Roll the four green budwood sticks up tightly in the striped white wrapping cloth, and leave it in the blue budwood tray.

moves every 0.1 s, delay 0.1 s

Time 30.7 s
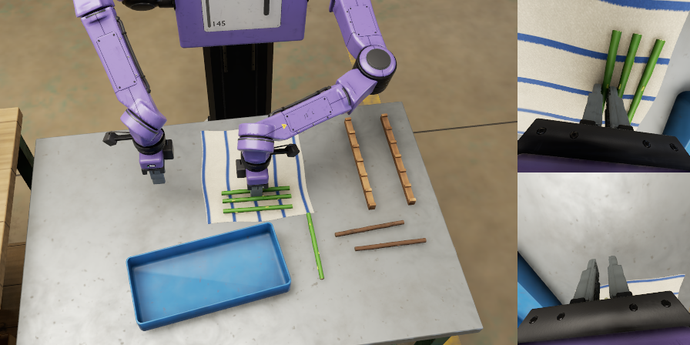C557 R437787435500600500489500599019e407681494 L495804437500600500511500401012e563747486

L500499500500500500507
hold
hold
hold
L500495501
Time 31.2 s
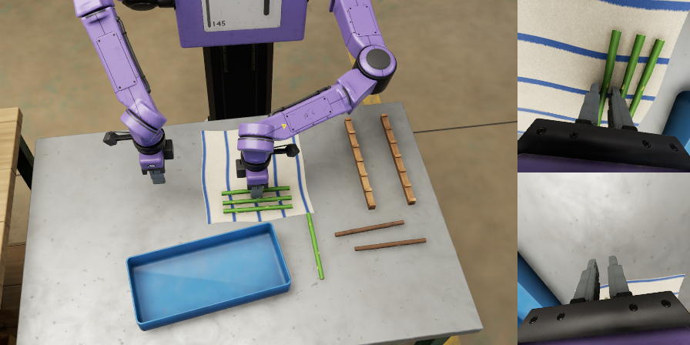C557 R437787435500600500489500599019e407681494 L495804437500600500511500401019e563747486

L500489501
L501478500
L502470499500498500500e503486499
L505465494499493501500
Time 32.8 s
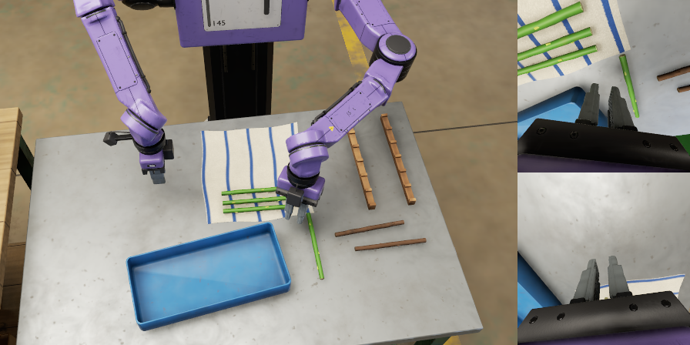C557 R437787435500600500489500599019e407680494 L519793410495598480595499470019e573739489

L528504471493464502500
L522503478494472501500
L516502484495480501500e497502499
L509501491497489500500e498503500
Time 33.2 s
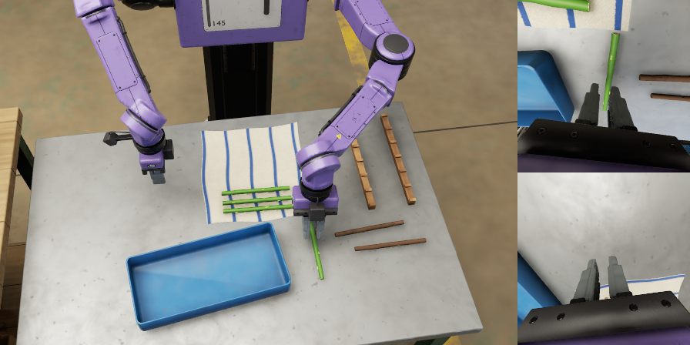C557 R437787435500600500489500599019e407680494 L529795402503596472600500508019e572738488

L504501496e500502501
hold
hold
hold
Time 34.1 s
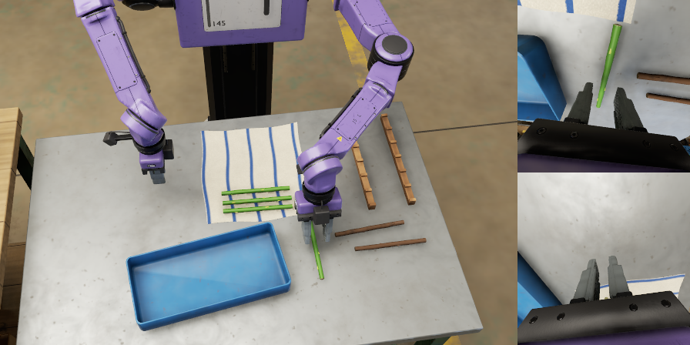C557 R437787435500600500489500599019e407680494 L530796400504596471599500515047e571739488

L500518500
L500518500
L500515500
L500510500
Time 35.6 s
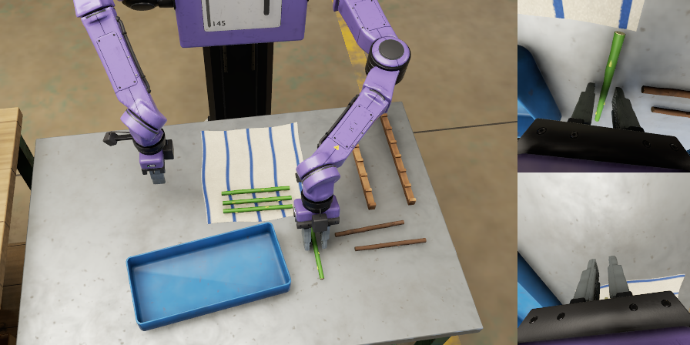C557 R437787435500600500489500599019e407681494 L530804400504596471599500515015e570742488

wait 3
L500498501
L500496501
L500489501e502500501
L500479500500501500500
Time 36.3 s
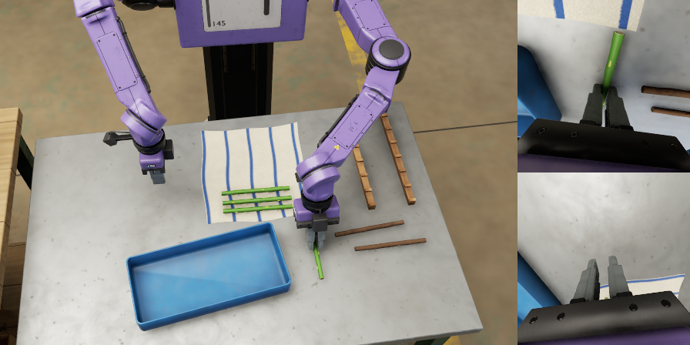C557 R437787435500600500489500599019e407681494 L530803400504596471599500515012e570741488

L498470502500503500500
L495464506500507500500
L489465513500514500500
L482471521500523500500e516491506
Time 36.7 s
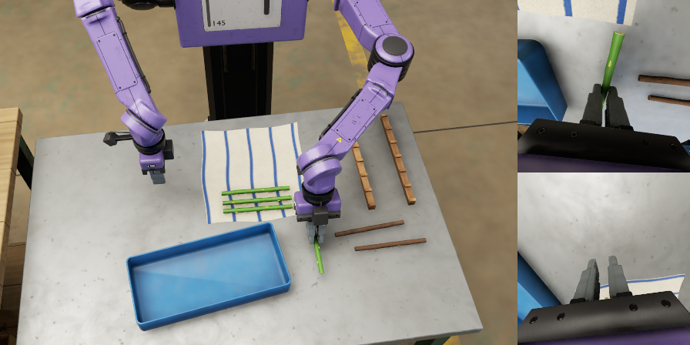C557 R437787435500600500489500599019e407680494 L530795400503595470599500512012e572739488

L476481529500532500500e518498507
L470490536501539500500e518506509
L466496540501543500500e516509509
L464499542501546500500e513510508
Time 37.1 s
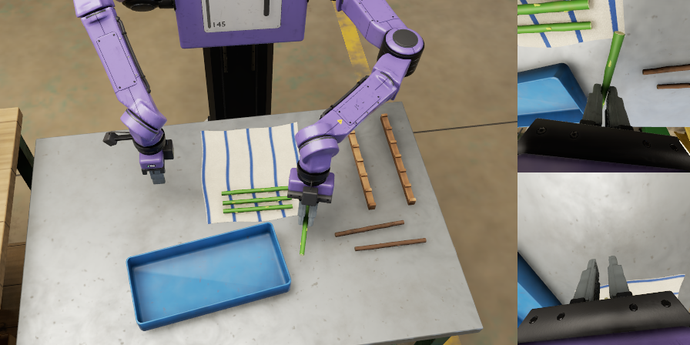C557 R437787435500600500489500599019e406681494 L522788408494595470598500481012e577737491

R500501501 L464501544500547500500e510509506
L464500544500547500500e506510504
L464500545500547500500e502510502
L464500545501547500500e498510500
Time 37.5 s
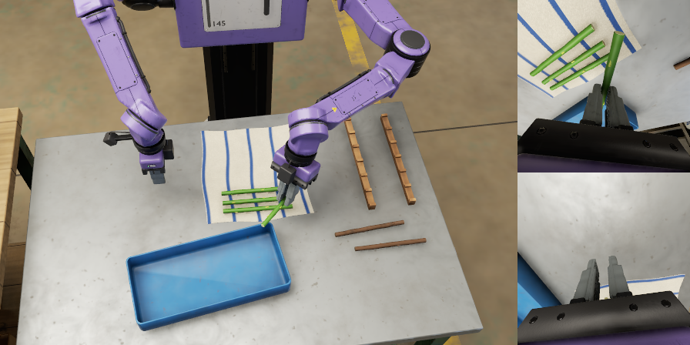C557 R437788435500600500489500599019e407681494 L511787422481595477576499435012e581740493

L467504543501545500500e497511500
L470510539501541500500e494514499
L476518532500533500500
L482527524500525500500
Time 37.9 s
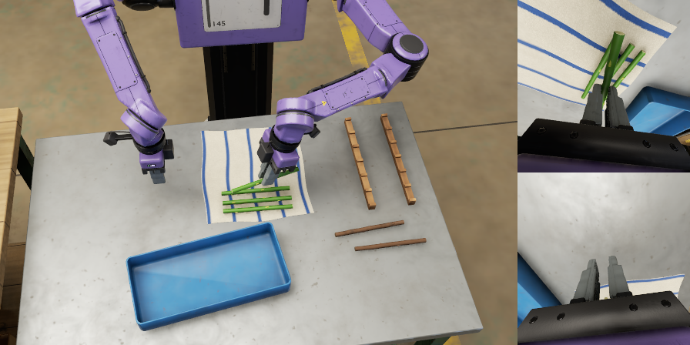C557 R437787435500600500489500599019e407681494 L499788436473596490534500406012e580743493

L488532516500516500500
L494533508
L498529503e498517503
L500521501
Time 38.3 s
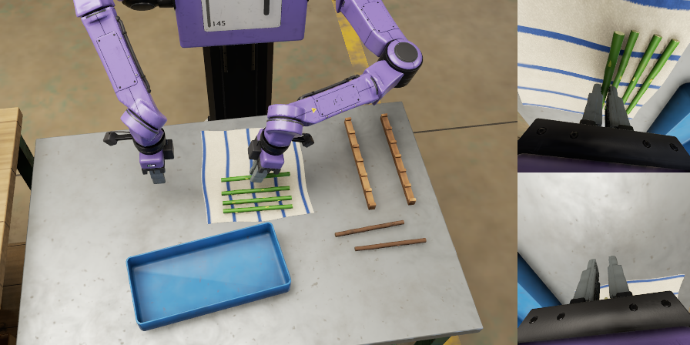C557 R437788435500600500489500599019e407680494 L494797442471596496512500401012e578749493

L500513501
L500506500
hold
hold
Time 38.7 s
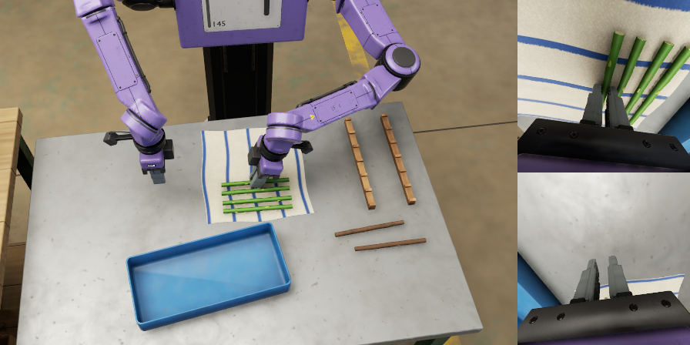C557 R437787435500600500489500599019e407681494 L494803442471596496511500401012e578752494

hold
R506501496 L500500500500500500510
R514502492 L500499500500500500507
R527504485 L500494500
R539506478 L500487500
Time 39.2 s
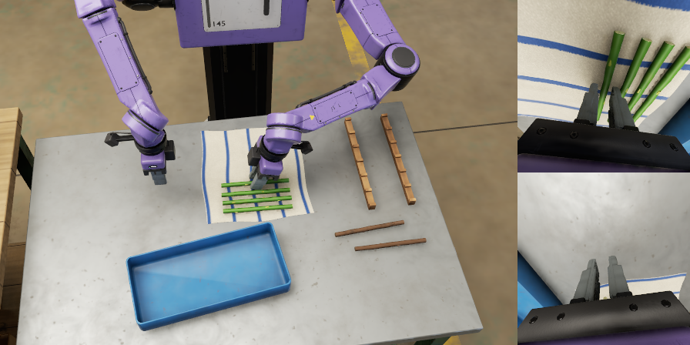C557 R439788434500600500489500599019e408681493 L494803442471596496511500401018e578752494

R551508472 L502477499
R559510468 L506470496500500499500e501485497
R560510468 L515469490501500496500
R555509470 L525472482501500492500
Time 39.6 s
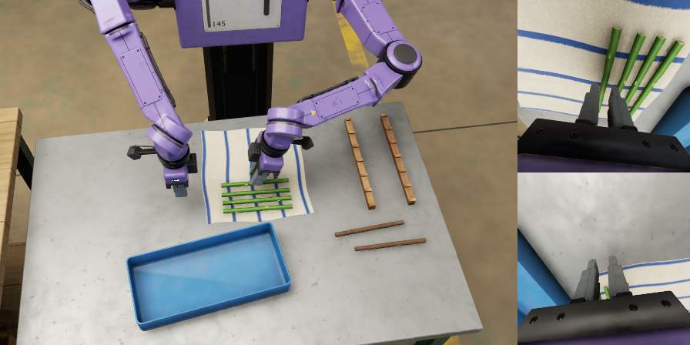C557 R453790426500600500489500599019e418687486 L495797442471596496511500401019e579749493

R543507477 L539483472502500488500
R531505483 L549494464502500484500e494484495
R518503490 L553503462502500483500e490491494
L551507464501500484500
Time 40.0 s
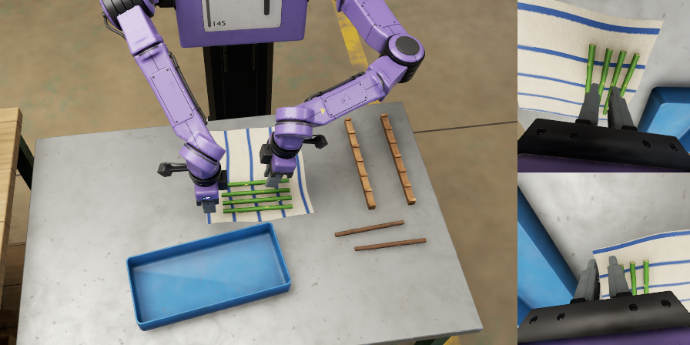C557 R469793418500600501489499599019e430696480 L506791434482598498511500401019e578742491

L541507471501500487500
L530506479500500490500
L517504488
hold
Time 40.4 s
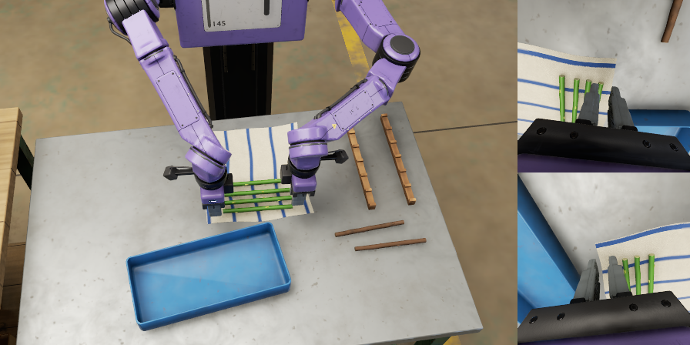C557 R471793417500600500489500599019e431697479 L520793424497600500511501401019e574740490

L503500498
hold
hold
hold
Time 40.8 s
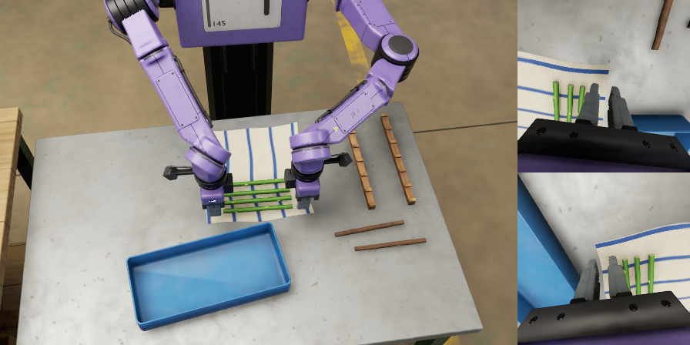C557 R471793417500600500489500599019e431697479 L523793423500600500511500401019e574740489

R498504501500500500506 L501505502500500500506
R497510502 L503511504
R495519503 L505519507
R494526503 L506525508
R495527502 L506527508e507515505
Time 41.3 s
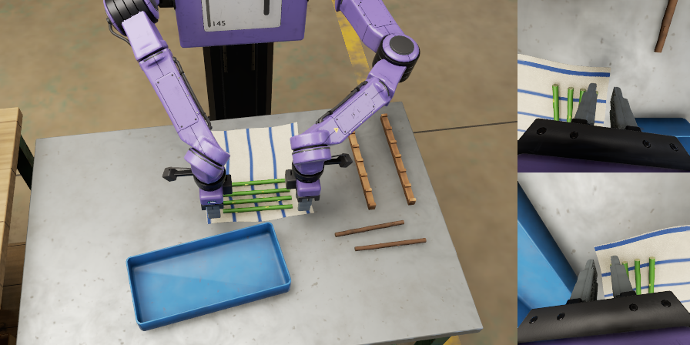C557 R470796418500600500489500599025e431698478 L523796424500600500511500401025e575741490

R496524502 L504524505e504515504
R498517501 L502518503
R499512501 L501512501
L501507501
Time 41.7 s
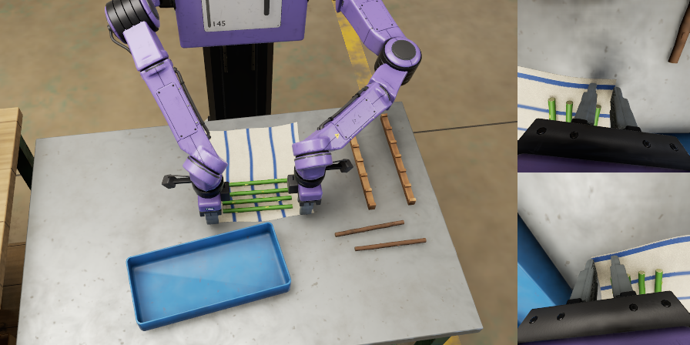C557 R469804418500600500489500599025e431702477 L525804426500600500511500401025e577746491

R500503500
hold
hold
R500503500500500500490 L500503500500500500490
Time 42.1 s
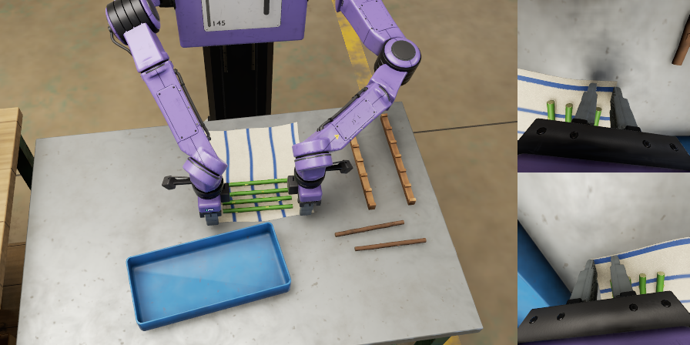C557 R469805418500600500489500599024e431702476 L525805426500600500511500401024e577746492

R500503500500500500490 L500503500500500500490
R500503500500500500492 L500503500500500500490
R500503500501500500493 L501503499501500500493
R500503500501500500495 L501503499501500500495
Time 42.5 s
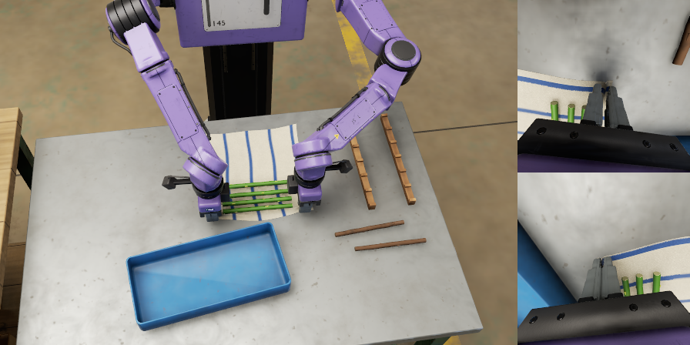C557 R469805418500600499489501599005e431702476 L525805426500600499511500401005e577746492

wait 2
R500502499500500500500
L501502499
R500500499 L501501499
R500496500 L501496499
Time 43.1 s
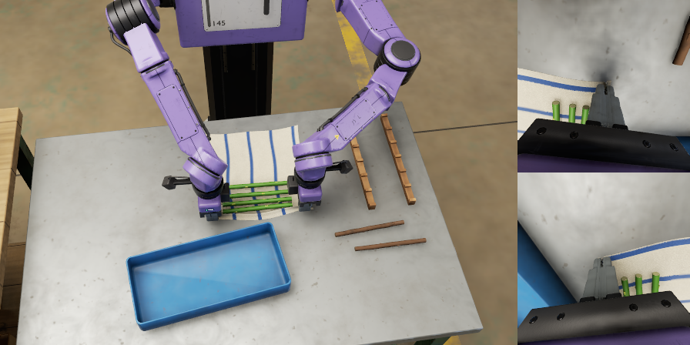C557 R469805418500600500489500599002e431702476 L525805426500600500511500401003e577746492

R500491500 L501491500
R500488500 L500488500
R499487500 L500488501
hold
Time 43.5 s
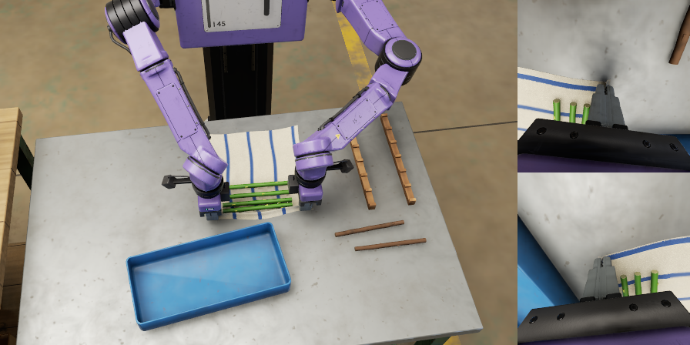C557 R469803418500600500489500599002e431701477 L525803426500600500511500401002e577745491

R499496500 L500496500
hold
L500499500
hold
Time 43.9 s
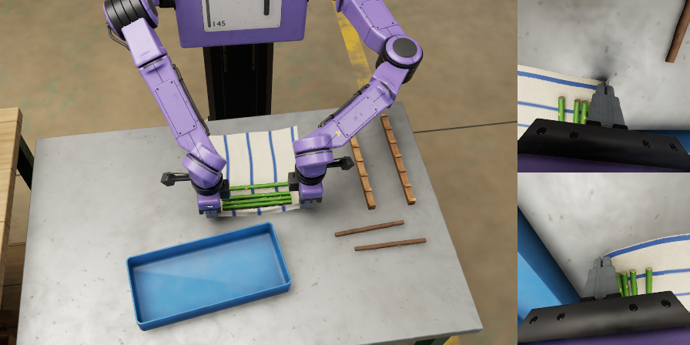C557 R469801418500600500489500599002e431700477 L525801426500600500511500401002e578744491

hold
hold
R500496503 L500496502
R499492507 L500492505
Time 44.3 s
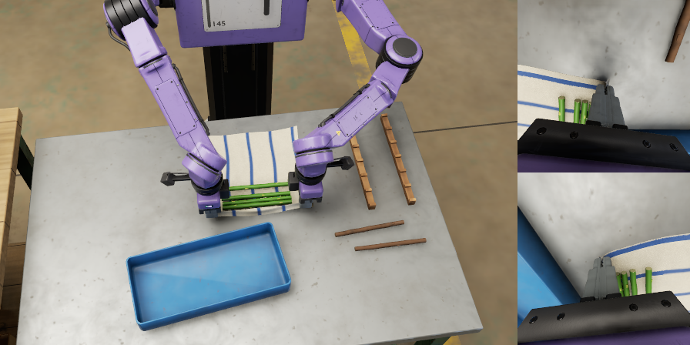C557 R469801418500600500489500599002e431700477 L525801426500600500511500401002e577744491

R499487514 L499487510
R498484521 L499484516e510496505
R498486527 L498486523
R497490531 L498490528
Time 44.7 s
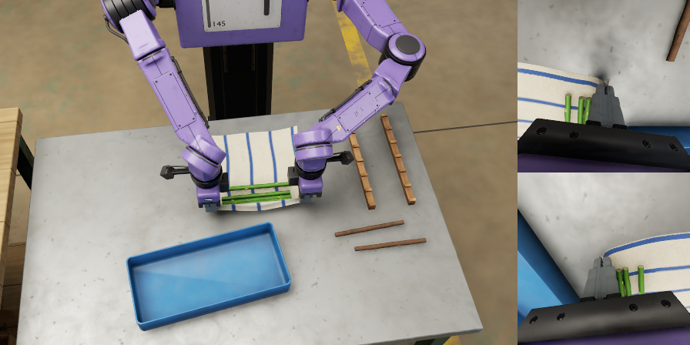C557 R468797422500600500489500599002e430695480 L525798429500600500511500401002e579742492

R497495534 L497495532
R497498535 L497498533
R496500535 L497501533
R496502535 L497504533e514503510
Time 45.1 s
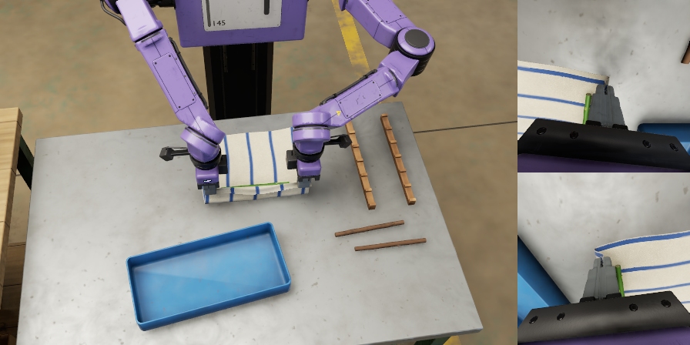C557 R467795432500600500489500599002e428687485 L524795438500600500511500401002e585740496

R496506535 L497507533
R497510533 L497510531
R498515529 L498515527
R498518524 L498519522
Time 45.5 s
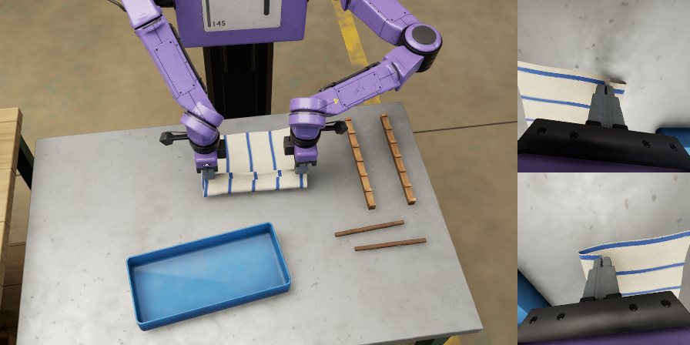C557 R466796443500600500489500599002e427683490 L522797449500600500511500401002e590741499

R498519517 L499519515
R499517510 L499516509
R500511505 L500511504
hold
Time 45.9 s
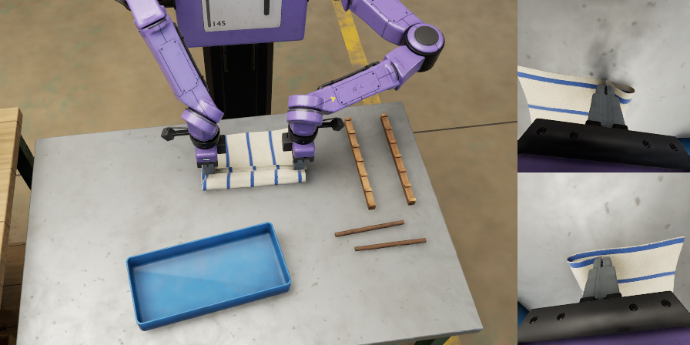C557 R465802450500600500489500599002e429683490 L522803455500600500511500401002e592743501

hold
L500500500
hold
hold
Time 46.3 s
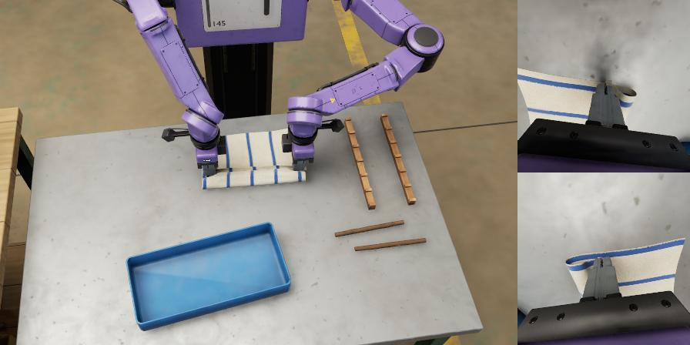C557 R465804450500600500489500599002e430683490 L522804455500600500511500401002e592744501

hold
R500499500500500500513 L500499501500500500513
R499498502 L500497502
R499493504 L500492504e501500501
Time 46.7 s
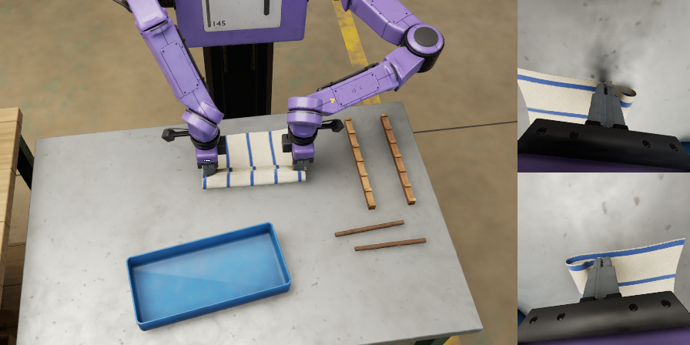C557 R465804450500600500489500599009e430683490 L522804455500600500511500401015e592744501

R499487507 L499486508
R500480513 L497479515
R500476522 L495475524
R501476535 L492476537
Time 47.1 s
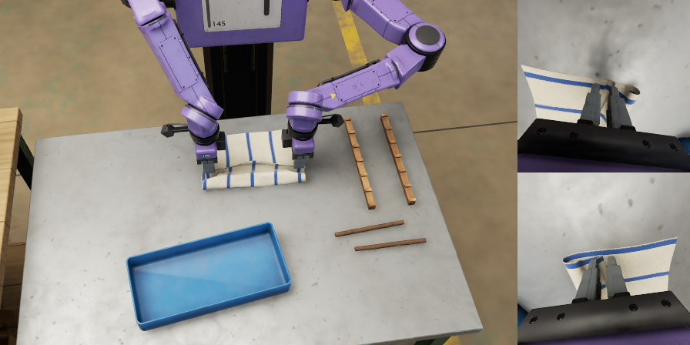C557 R465800452500600500489500599015e429680492 L521800457500600500511500401015e593743502

R501479546 L489480548e508486506
R500486553 L489488554500500499500e507491506
R499493553 L490494555e507495506
R499499545 L492499546e504497504
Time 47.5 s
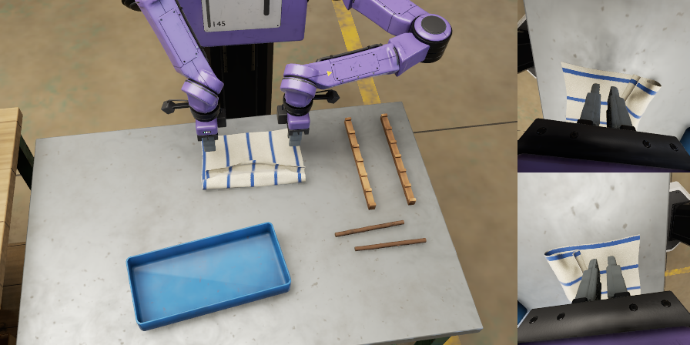C557 R465793465501600499489501599015e427673502 L518793471500600500511500401015e595738504

R499502533 L494501534
R499502520 L496502520
hold
hold
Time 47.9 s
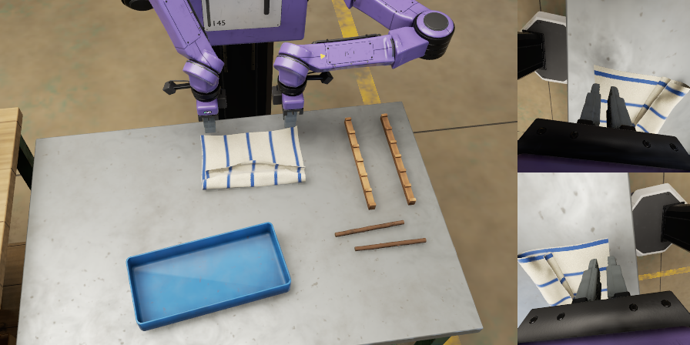C557 R464793478500600500489500599015e428669509 L516793483500600499511499401015e596737505

R500500501 L500500501
hold
hold
R498505498500500500509 L501505500500500500509
R496511497 L502511499
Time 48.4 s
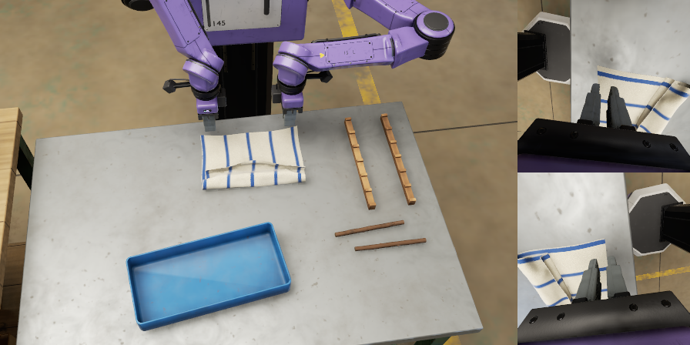C557 R464793479500600500489500599015e428669509 L515793484500600500511500401015e597737505

R493519494 L504520499
R491525493 L505526498
R492526493 L504527498e503518505
R494524495 L503524499
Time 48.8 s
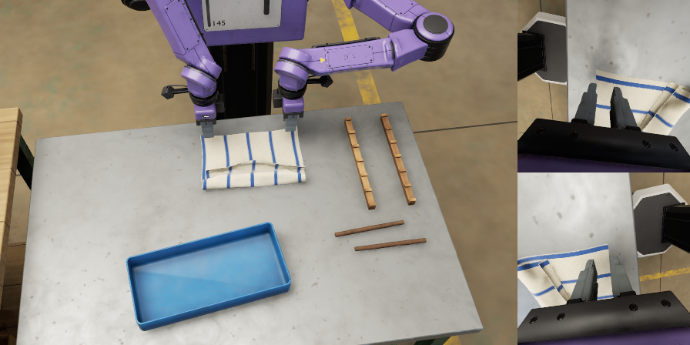C557 R463798477500600500489500599024e430671505 L516798484500600500511500401024e597739506

R497518497 L501517500
R498512499 L500511501
L500506500
hold
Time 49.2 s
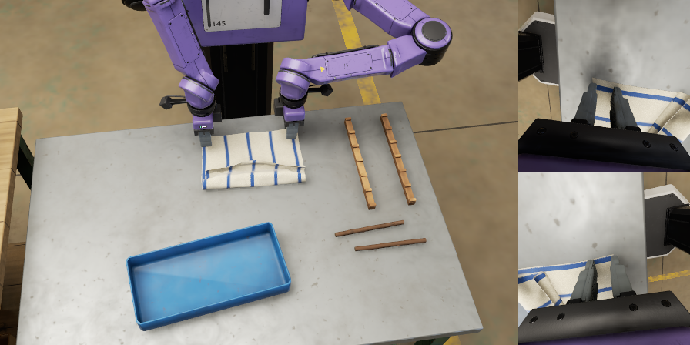C557 R461805476500600500489500599024e433674500 L517805483500600500511500401024e597744507

hold
hold
R499503500500499500490 L500504500500500500490
R499503500500499500490 L500504500500500500490
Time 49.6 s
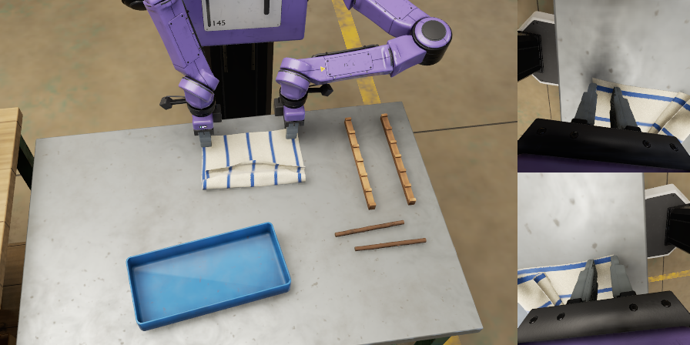C557 R461805476500600500489500599024e433674500 L517805484500600500511500401024e597744507

R499503500500500500490 L500504500500500500493
R500503500501500500493 L500504500500500500493
R500503500501500500493 L500504500501500500494
hold
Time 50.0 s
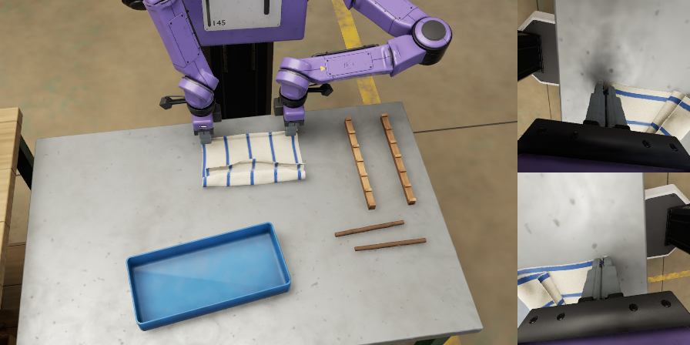C557 R461805476500600500489501599005e433674500 L517805484500600499511499401006e597744507

hold
L500503500500500500500
R500502500
R500500500 L500501500
R500496500 L500497500
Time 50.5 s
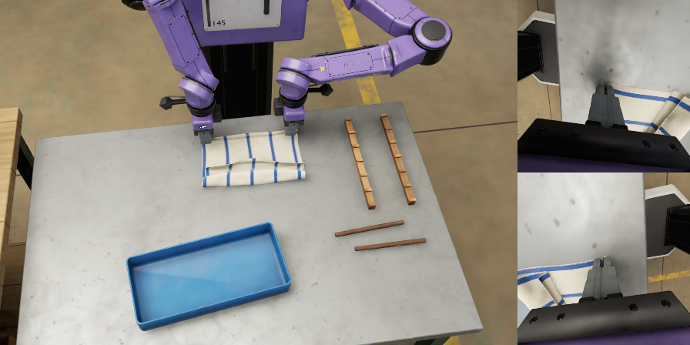C557 R461805476500600500489500599003e433675500 L517805484500600500511500401003e597744507

R500491500500500500495 L500492500
R500488500 L500489500
R500488501 L500488500
R499492501 L500492500
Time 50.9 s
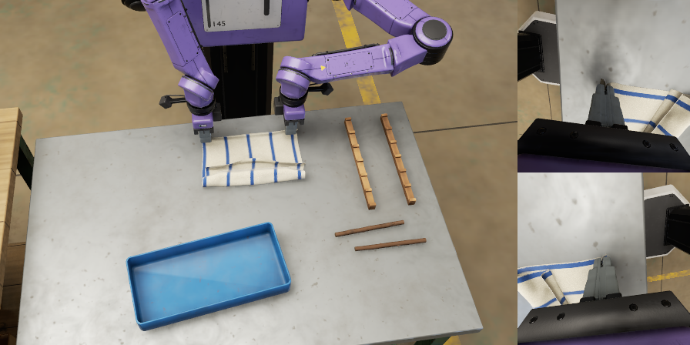C557 R461803476501600500489500599002e432673502 L517803483500600500511500401002e597742507

hold
L500498500
hold
hold
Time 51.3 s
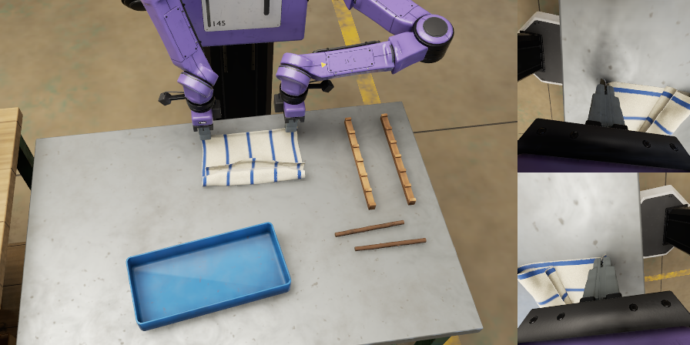C557 R461801476500600500489500599002e430672503 L517801483500600500511500401002e598741507

hold
R500492498 L500492498
R501482494 L501482494e500493499
R501468487 L502466486e498485497
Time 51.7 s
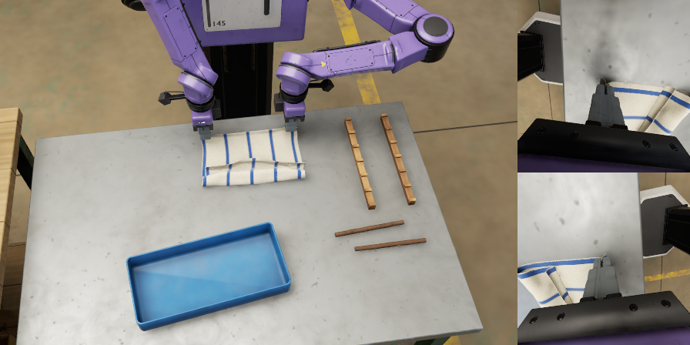C557 R461800475500600500489500599002e430672503 L517800483500600500511500401002e598741507

R502457480 L502455479
R502453471 L503450469
R503454462 L503451460
R504460454 L504458452e488481489
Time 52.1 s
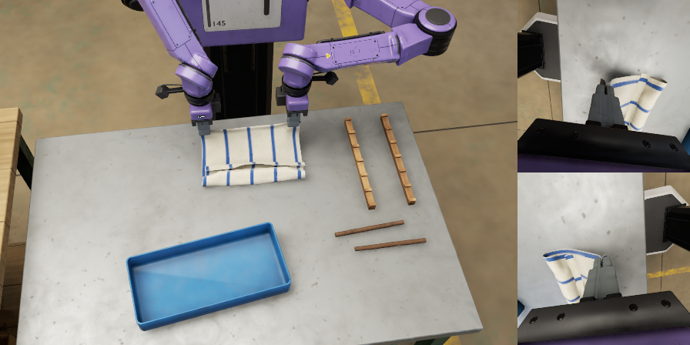C557 R462786469501600500489500599002e422669508 L518786476500600500511500401002e597734505

R505468448 L505466445e484488486
R505479443 L506477440e481493484
R505489440 L506488437e478499482
R505500439 L506500436e476506481
